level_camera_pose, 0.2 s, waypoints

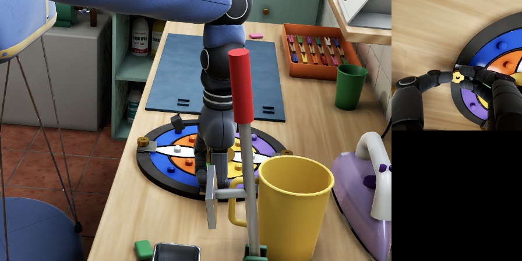R 74 656 1034, 0 100 0, -15 0 99, 11, tips 0 -19 158, 15 14 160, -15 16 160. Base. Camera 1522, 3 46 89, 100 -7 0
R519664509500600500485500599011t500500500i500500500m500500500 B500500500

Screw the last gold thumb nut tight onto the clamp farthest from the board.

R518664509500600500527500596000t500507497i500494498m500493497
